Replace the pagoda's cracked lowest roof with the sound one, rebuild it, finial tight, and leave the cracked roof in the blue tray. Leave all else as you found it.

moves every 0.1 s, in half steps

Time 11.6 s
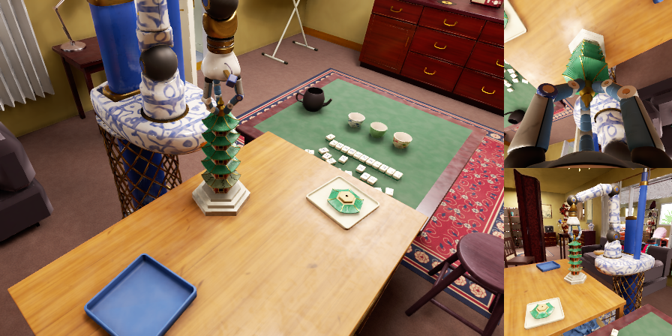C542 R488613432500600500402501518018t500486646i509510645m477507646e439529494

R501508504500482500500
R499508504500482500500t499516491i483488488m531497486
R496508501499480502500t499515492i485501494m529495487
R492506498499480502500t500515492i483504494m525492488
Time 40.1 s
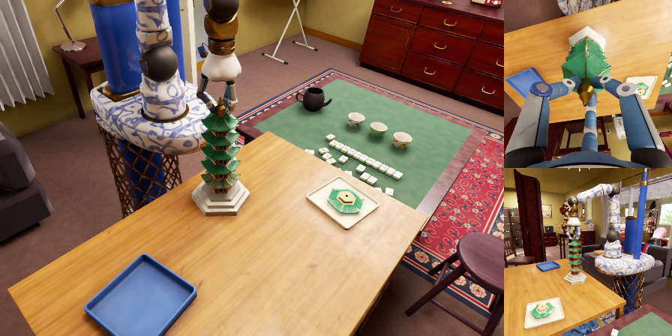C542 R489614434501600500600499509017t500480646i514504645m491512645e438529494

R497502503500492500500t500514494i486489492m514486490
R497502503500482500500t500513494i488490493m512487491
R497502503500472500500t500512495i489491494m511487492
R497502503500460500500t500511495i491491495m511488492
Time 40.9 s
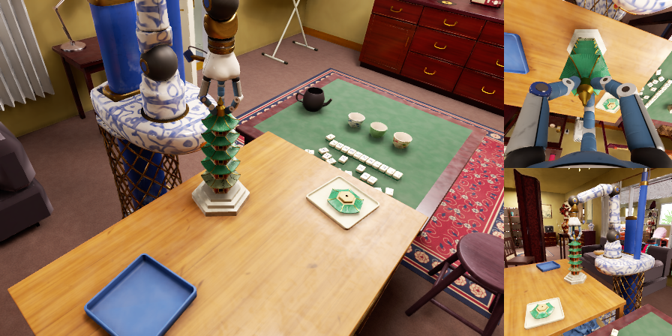C542 R488614434501600500579499561018t500479646i513506646m488510646e438529494

R496500501498412499500t500511496
R496500501500410500500
R496498499500410500500m510489493
R495498496500412500500t500511495i494494496
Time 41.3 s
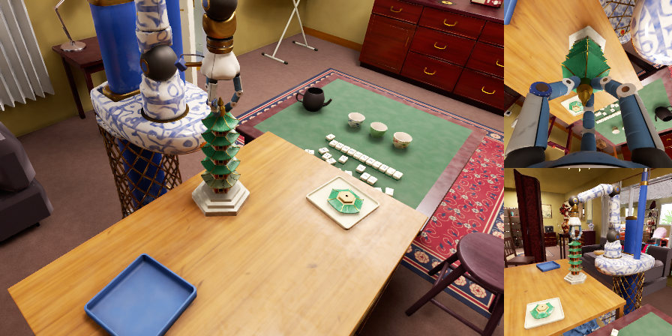C542 R488614435501600500527500596018t500478646i513506646m488509646e437529495

R497498497498412499500m509489493
R497498497498414499500
R497498497500426500500
R499498497500444500500
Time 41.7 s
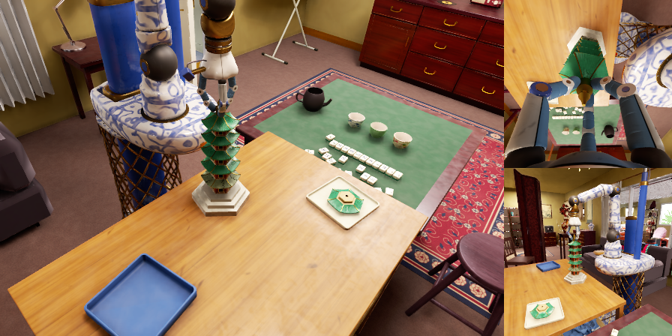C542 R487614434501600500468500595018t500478646i513506646m487509646e436529495

R499498497500470500500
Ri494495497m509488494
hold
hold
R501498498t500506498i497497499m505494497
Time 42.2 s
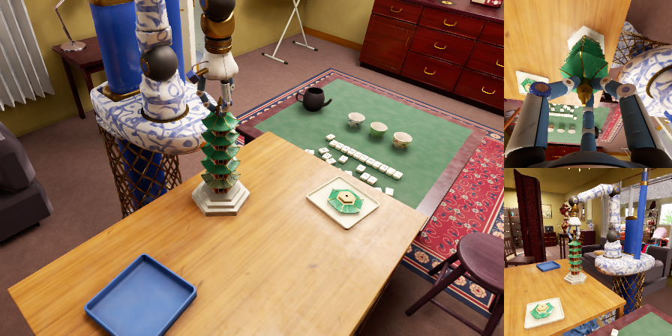C542 R487614434501600500456500590019t500478646i512506646m487509646e437529494

R503498497500506500500t500501500i500499500m501500500
R503498497500522500500t500499500i501500500m499500500
R503498497498540499500t500498499i501500499m498500499
R503500497500568500500t500497499i502500499m498499499
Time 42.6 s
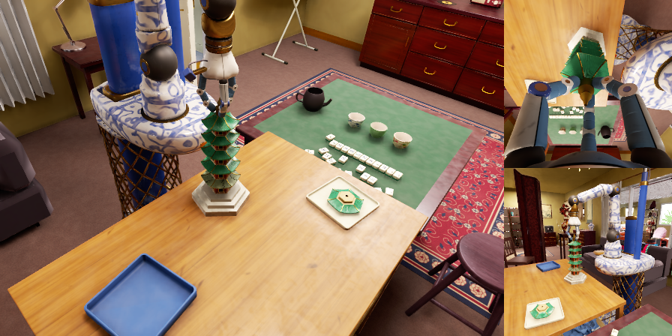C542 R487614434501600499475501597024t500477646i515508646m485512647e437529494

R503500497500594500500t500497500i502501499m498499499
R503500497500608500500i502501499m497500499
R503498499500610500500t500501500i501502499
R500498500500610500500
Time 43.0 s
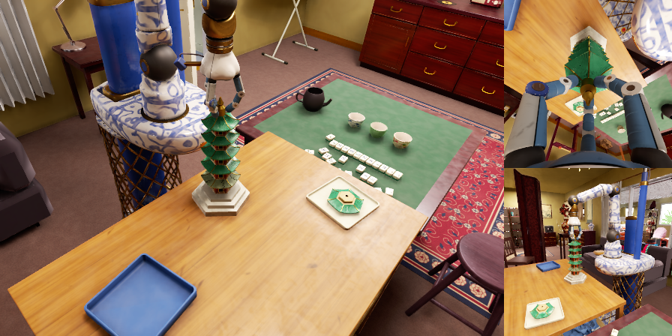C542 R488614433501600500549500587028t500475646i518509645m482512645e437529494

R500500500500610500500
R500500500500610500500m500500501
R500500500500608500500i499499500
R500500500500610500500
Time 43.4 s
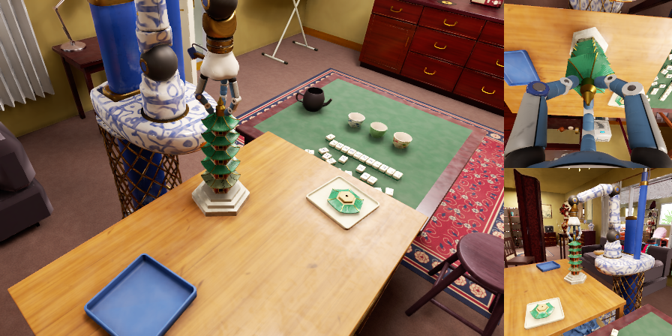C542 R488614433500600499596500528028t500476646i518509645m482512646e437529494

R500500500501610498500m501500500
R501500498501610498500
R501498498502610501500i499500500
R500498500502610501500
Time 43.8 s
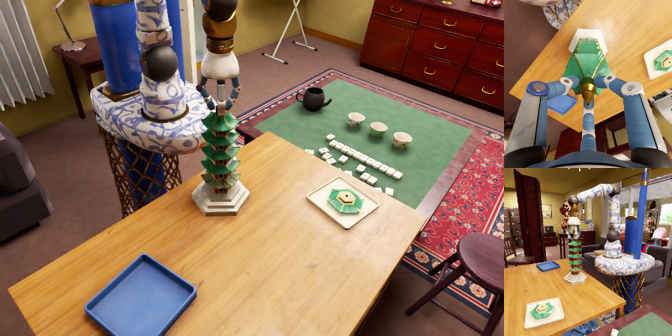C542 R488613433500600500587500451028t500476646i518509646m482512646e438529494

R500500500500610500500
R498500499500610500500i498500500
R498500499500610500500
R500500500500608500500
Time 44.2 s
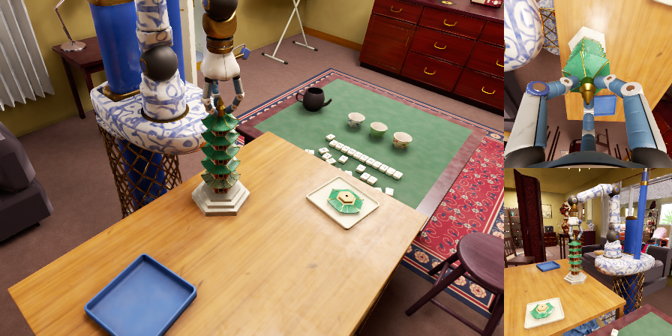C542 R488614433500600500527500404028t500476646i517509646m482512646e438529494

R500498500500610500500
R500498500500610500500i498499500
R500500500500610500500
R498500499500608500500
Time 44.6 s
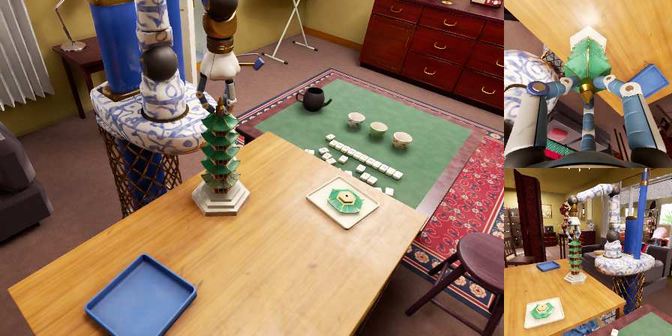C542 R488614433500600500450500413027t500476646i517508646m482512646e438529494

R498500499500606500500t500501500i500501500m501498500
R500500500500584500500t500503501m503497500
R501500503498556499500t500503501
R500498500498530499500t500504500m503497500
